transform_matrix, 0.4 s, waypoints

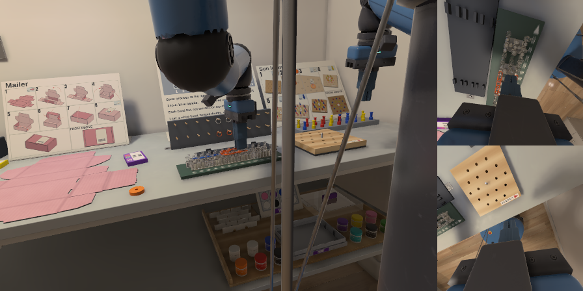R 435 -186 163, 14 0 -99, 0 -100 0, 2. L 427 142 57, -1 0 -100, -93 -36 1, 1. Base. Camera -223 172 250, 96 5 -28, 2 -100 -8
right matrix: 0.990 0.003 0.140 0.435 0.004 -1.000 -0.002 -0.186 0.140 0.003 -0.990 0.163; gripper: 0.002
left matrix: 0.361 -0.933 -0.006 0.427 -0.933 -0.361 0.001 0.142 -0.003 0.006 -1.000 0.057; gripper: 0.001
base: 0.000 0.000 0.000

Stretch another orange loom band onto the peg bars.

right matrix: 0.990 0.003 0.141 0.435 0.004 -1.000 -0.001 -0.187 0.141 0.002 -0.990 0.163; gripper: 0.006
left matrix: -0.115 -0.993 -0.008 0.420 -0.993 0.115 -0.021 0.141 0.022 0.006 -1.000 0.056; gripper: 0.005
